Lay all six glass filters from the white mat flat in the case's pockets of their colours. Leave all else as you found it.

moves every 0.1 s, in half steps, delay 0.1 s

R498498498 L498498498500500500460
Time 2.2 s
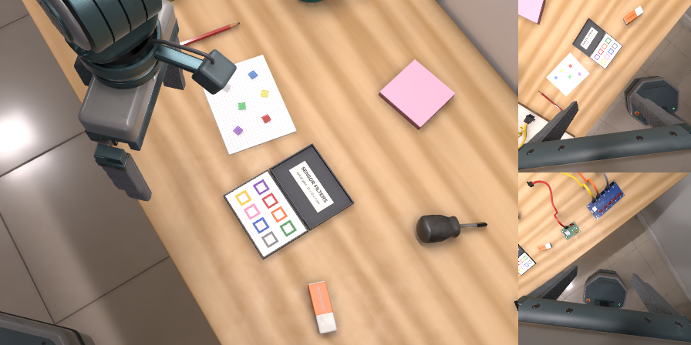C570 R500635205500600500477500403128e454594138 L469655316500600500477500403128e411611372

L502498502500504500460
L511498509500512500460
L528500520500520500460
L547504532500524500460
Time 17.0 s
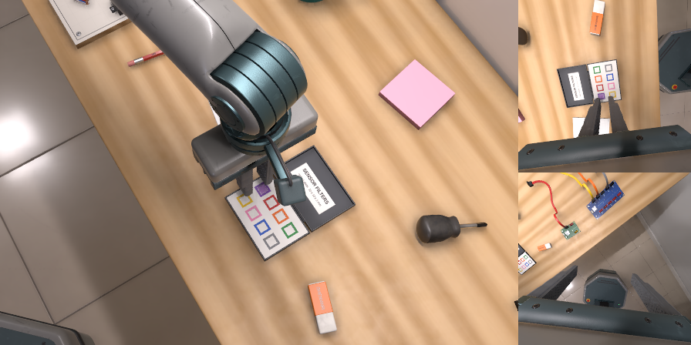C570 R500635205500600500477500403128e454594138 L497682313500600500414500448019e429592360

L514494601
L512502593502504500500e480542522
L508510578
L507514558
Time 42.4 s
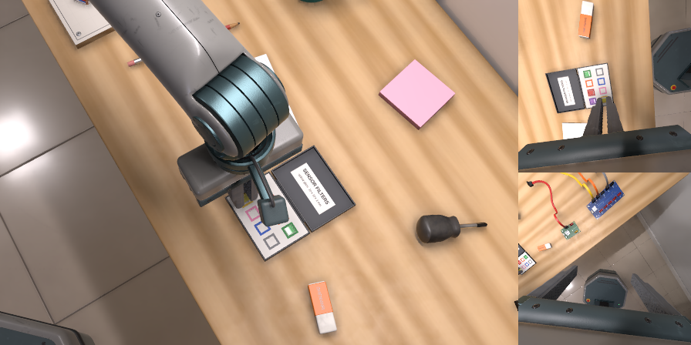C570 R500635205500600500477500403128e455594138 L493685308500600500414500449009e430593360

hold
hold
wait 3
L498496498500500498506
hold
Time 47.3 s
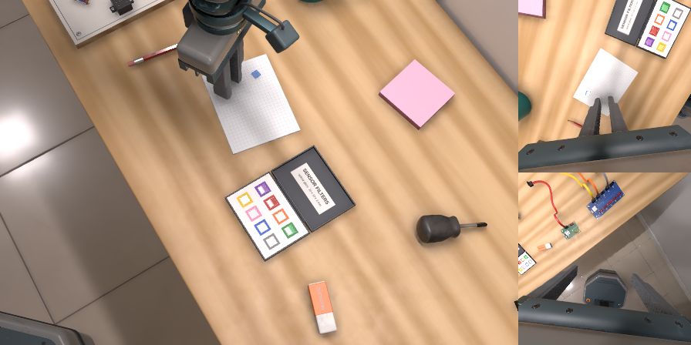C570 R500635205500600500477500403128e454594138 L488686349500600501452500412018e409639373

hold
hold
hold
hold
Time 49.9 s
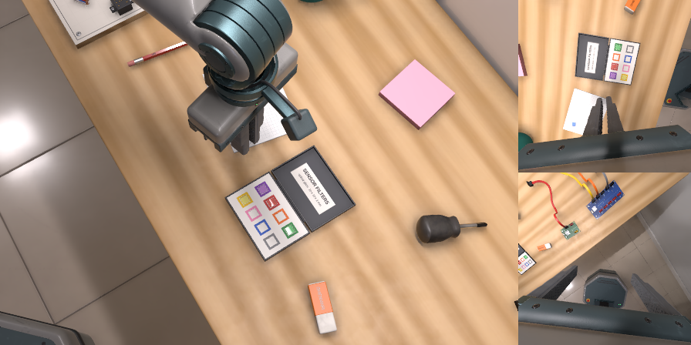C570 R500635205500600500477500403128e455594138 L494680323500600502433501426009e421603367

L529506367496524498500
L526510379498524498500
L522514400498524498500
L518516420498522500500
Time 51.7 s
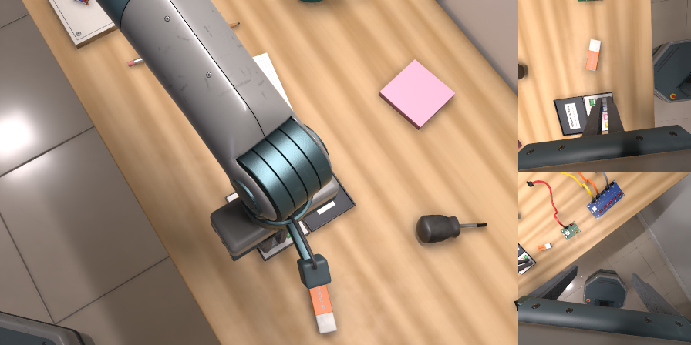C570 R500635205500600500477500403128e455594138 L502685293500600500415500447019e444586348

hold
L498496500
L498494500
L504492502
L513494507
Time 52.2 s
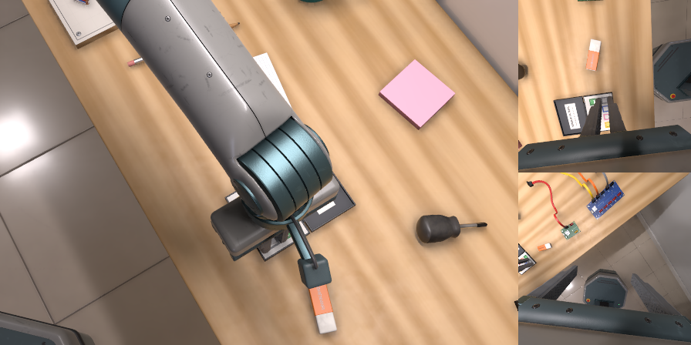C570 R500635205500600500477500403128e455594138 L502685294500600500415500447014e444586348

L515496509
L511500507
hold
L502500498
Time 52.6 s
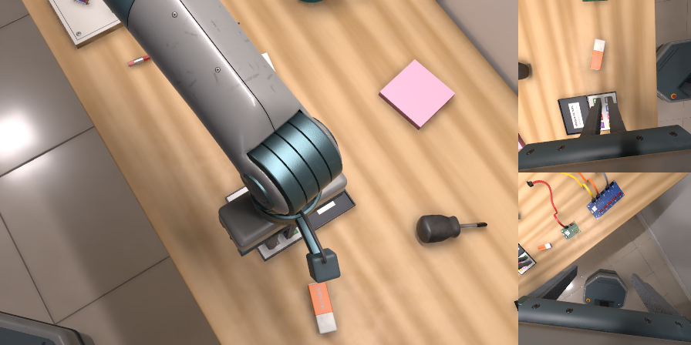C570 R500635205500600500477500403128e455594138 L504685295500600500415500447014e445586347

L502500494
hold
L502498494
L500498496
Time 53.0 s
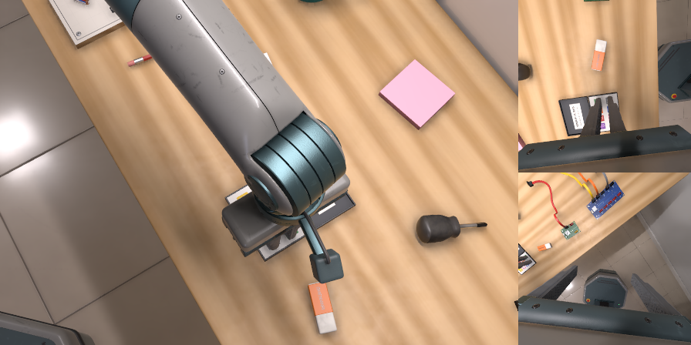C570 R500635205500600500477500403128e455594138 L505685294500600500415500447014e445586347

hold
hold
L497488506500498498504
L496480520
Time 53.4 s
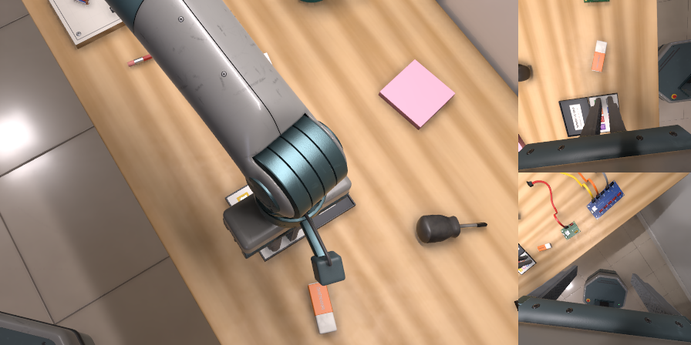C570 R500635205500600500477500403128e455594138 L505685294500600500415500447014e446586346

L492474547500496500500
L488472577500494500500
L485476606
L480480628500494500500e427554570
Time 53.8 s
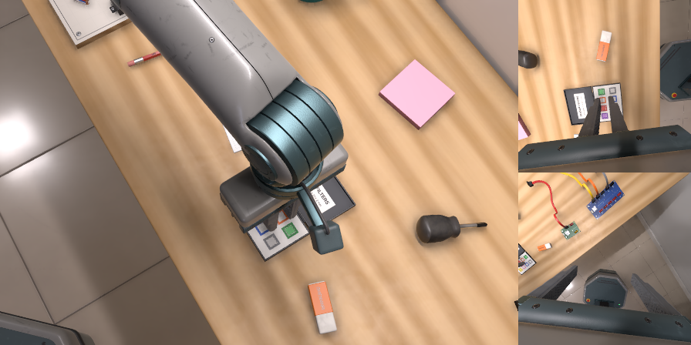C570 R500635205500600500477500403128e455594138 L504682302500600500416500445018e441587351

L479486638502494500500e425566570
L480492644502494502500e427572564
L480498644502494502500e434580556
L480502644502494502500
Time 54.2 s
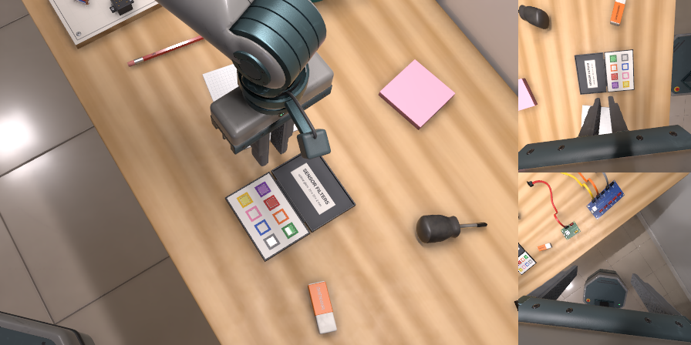C570 R500635205500600500477500403128e455594138 L501680324501600499418500443018e428597363

L479506634502494502500
L480508622502494500500
L484510600502494500500
L486512577504494500500
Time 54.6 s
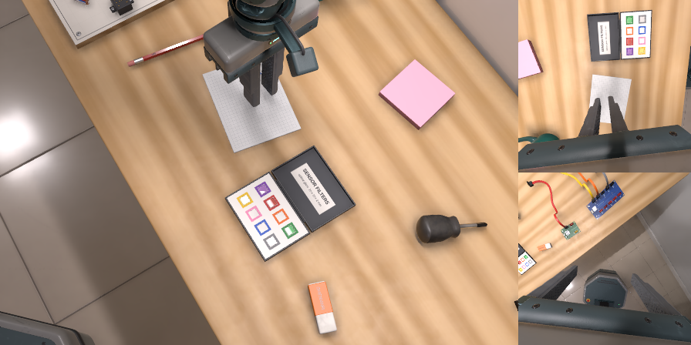C570 R500635205500600500477500403128e454594138 L499681345500600499420500440018e417612370

L490512553
L493510533
L495506516502498502500
hold
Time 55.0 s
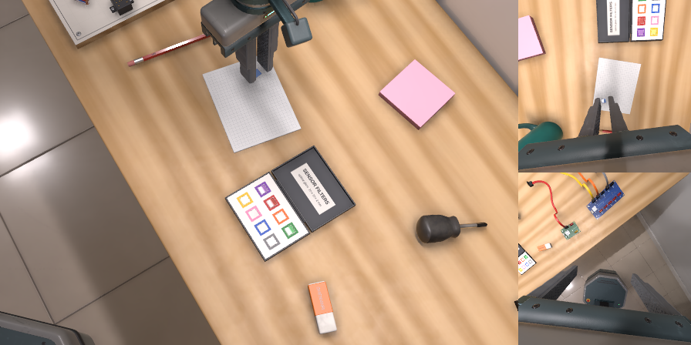C570 R500635205500600500477500403128e454594138 L498683354500600500421500438018e414620372

hold
hold
hold
L496508500
L496518500
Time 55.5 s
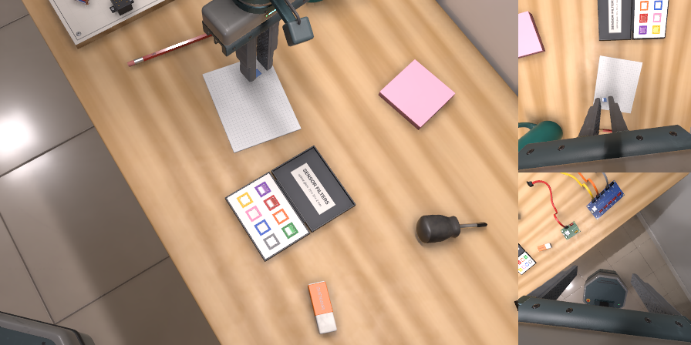C570 R500635205500600500477500403128e454594138 L498684355500600500422500438018e414619372

L496520500
hold
L496504500
hold
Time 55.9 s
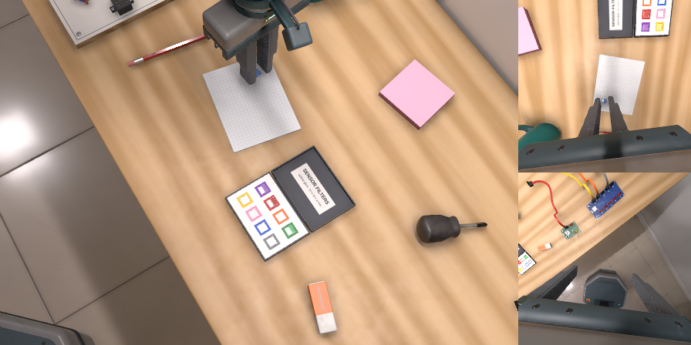C570 R500635205500600500477500403128e454594138 L498687355500600500422500438018e414620372

hold
hold
hold
L496500498500500500497
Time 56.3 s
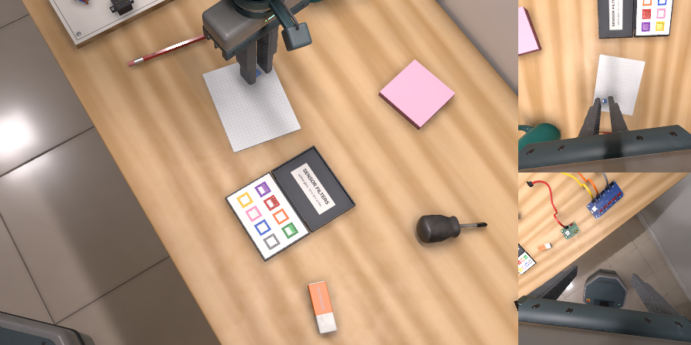C570 R500635205500600500477500403128e454594138 L498687355500600500422500438018e414621372

hold
L496500498500500500497
hold
L496500500500500500497
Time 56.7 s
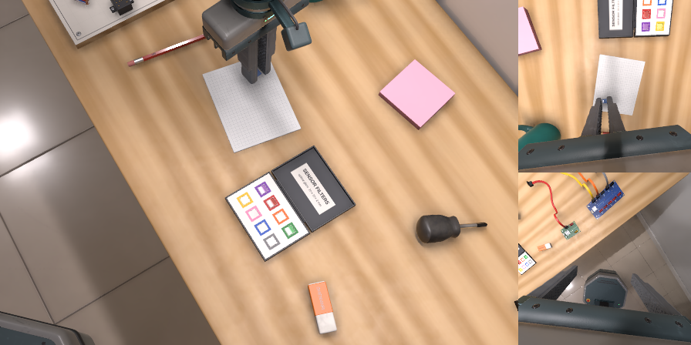C570 R500635205500600500477500403128e454594138 L497687355500600500422500438013e414621372

hold
L496500500500500500497
hold
hold
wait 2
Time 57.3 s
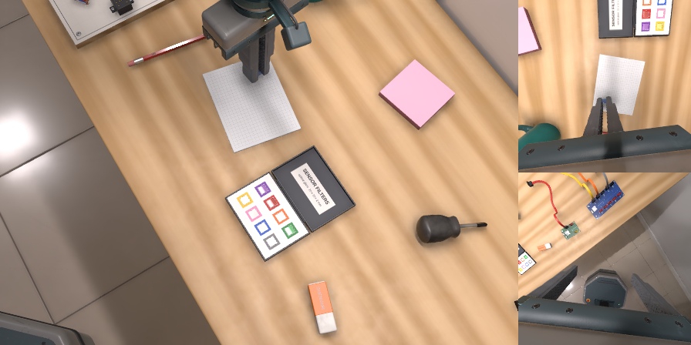C570 R500635205500600500477500403128e454594138 L497687355500600500422500438009e414621372

hold
L497490492500502500500
L496482480
L498472454500504500500
L498466428500506500500
L500468402
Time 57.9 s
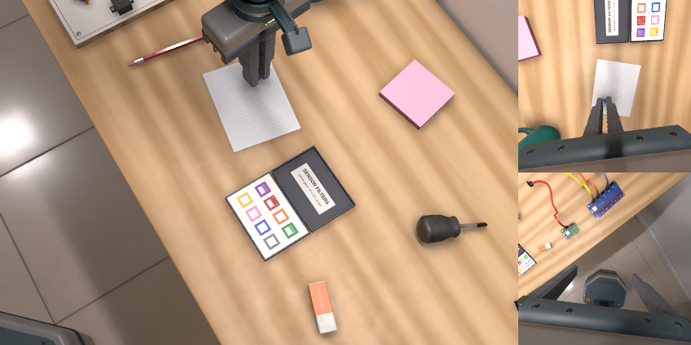C570 R500635205500600500477500403128e454594138 L498684351500600500421500439009e414619372

L498474382500506500500
L499482370e549416466
L499488364500506500500e557420459
L499494360
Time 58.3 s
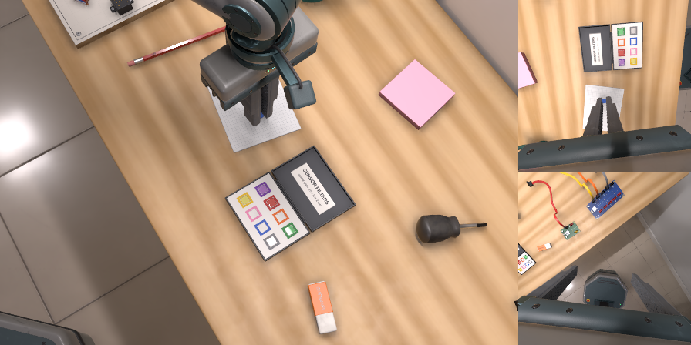C570 R500635205500600500477500403128e454594138 L498681333500600501419500441009e420606369

L499500362498506500500
L499504368
L500510382496506498500
L500514400
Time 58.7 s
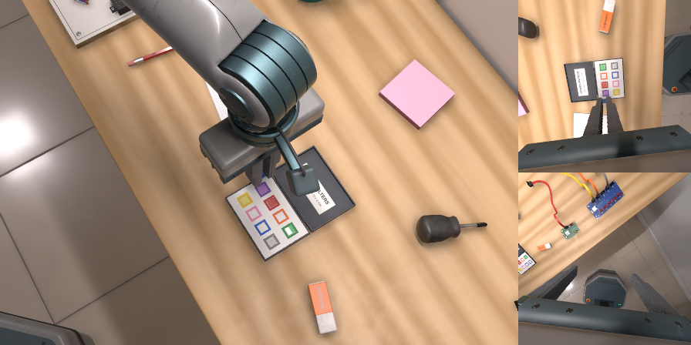C570 R500635205500600500477500403128e455594138 L499681312499600501417500444009e430594360

L500518422498506498500
L500516446
L497516466498506500500
L497512482
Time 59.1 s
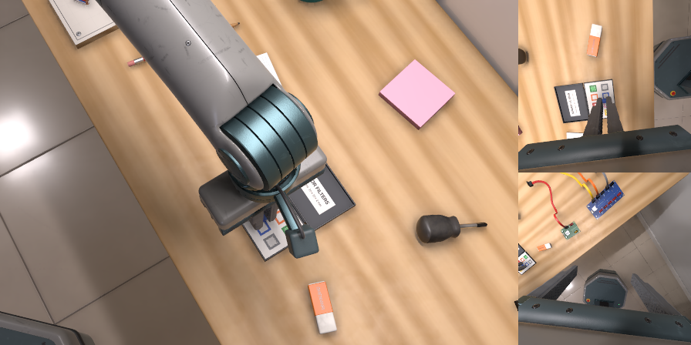C570 R500635205500600500477500403128e455594138 L499684300500600501416501446009e438588353

L497506492
L498502496
hold
hold
hold
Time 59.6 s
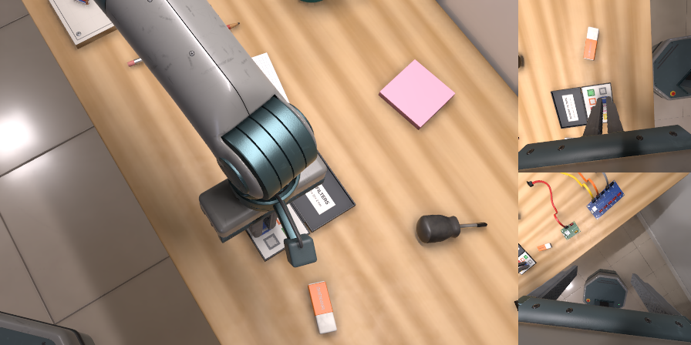C570 R500635205500600500477500403128e455594138 L499685298500600500415500447009e440588352

hold
hold
hold
L498498498500500498506
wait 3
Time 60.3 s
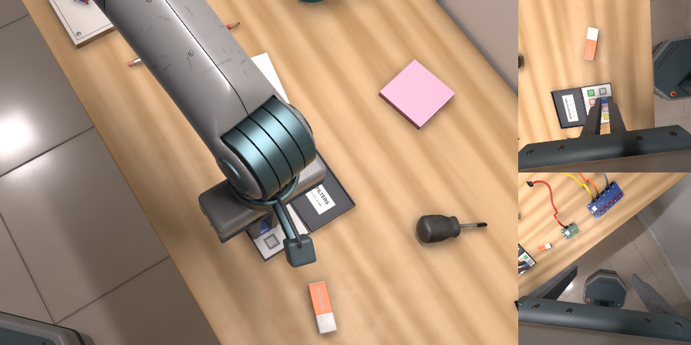C570 R500635205500600500477500403128e455594138 L499686298500600500415500447015e440588352

L498496500
L498494500
L504492502
L513494507
L517496509
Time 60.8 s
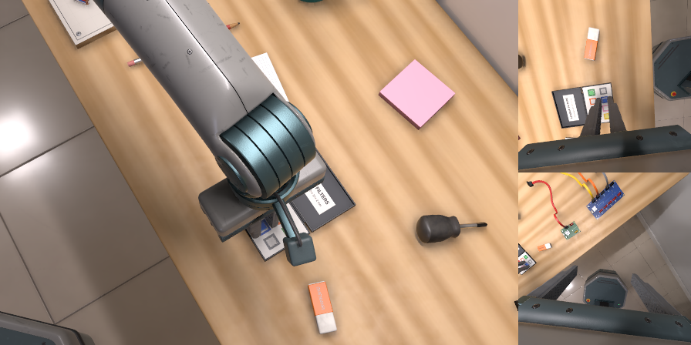C570 R500635205500600500477500403128e455594138 L499685298501600500415500447015e439588352

L512500505
L506502502
L502500498
L502498496
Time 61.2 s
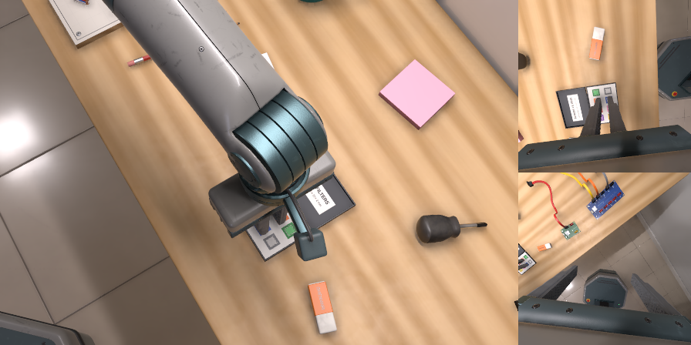C570 R500635205500600500477500403128e455594138 L502685300500600500415500447015e440588352

L502500494
L502500494
hold
hold
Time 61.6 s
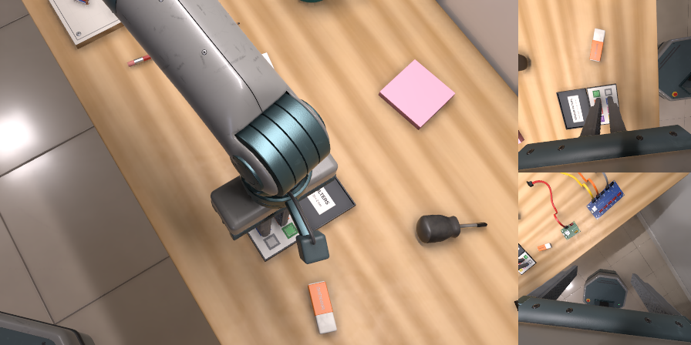C570 R500635205500600500477500403128e455594138 L502686299500600500415500447015e441588351

hold
L498484498500500500525
L500468498
L502438494
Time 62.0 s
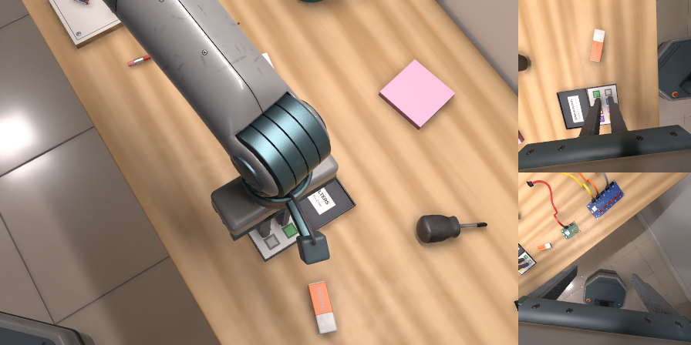C570 R500635205500600500477500403128e455594138 L502685299500600500415500447033e441588351

L505416490
L507410485
L509416483
L509436483
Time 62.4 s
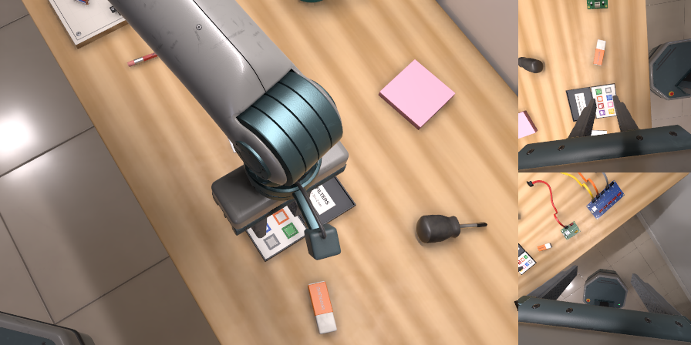C570 R500635205500600500477500403128e455594138 L503673297501600500415500447040e439584350

L507456487
L503476492
hold
hold
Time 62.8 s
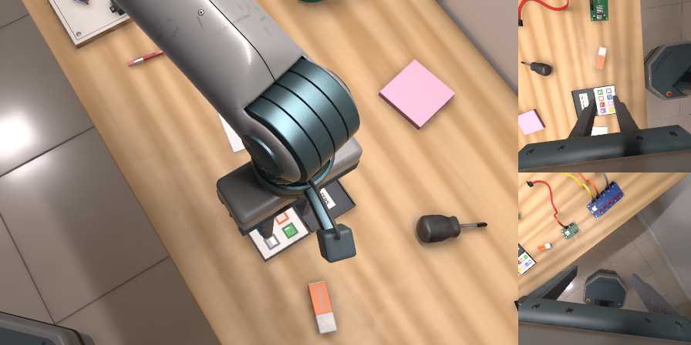C570 R500635205500600500477500403128e455594138 L505666296500600500415500447040e440580348

hold
hold
hold
hold
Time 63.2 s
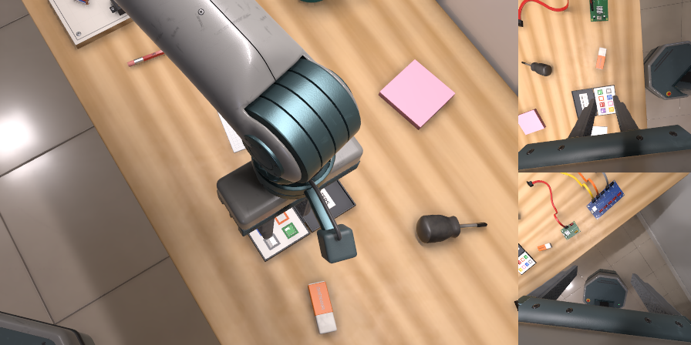C570 R500635205500600500477500403128e455594138 L505666295500600500415500447040e440579348

hold
hold
hold
hold
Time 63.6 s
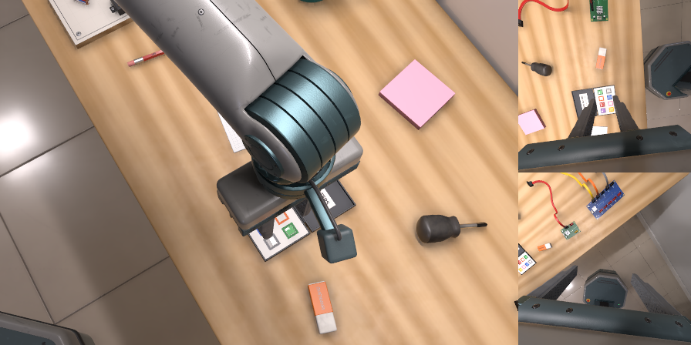C570 R500635205500600500477500403128e455594138 L505666295500600500415500447040e440579348

done
